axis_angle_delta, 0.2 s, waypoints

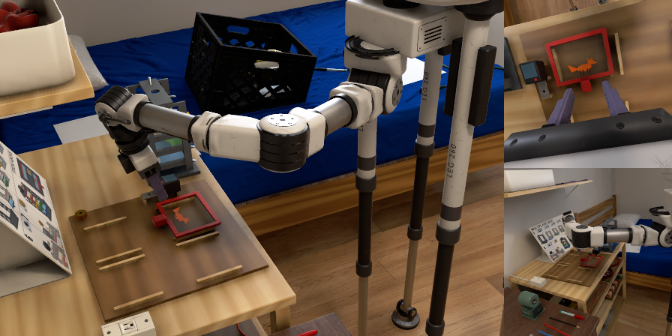R 702 -196 117, -25 6 -97, 20 98 1, 48. Base. Camera 1192 906 878, -48 -71 -52, -81 59 -5

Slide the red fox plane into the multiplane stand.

position: 0.0 0.1 0.0; rotation: -0.98 -0.15 0.14 0.1
base: 0.6 -1.2 -0.3
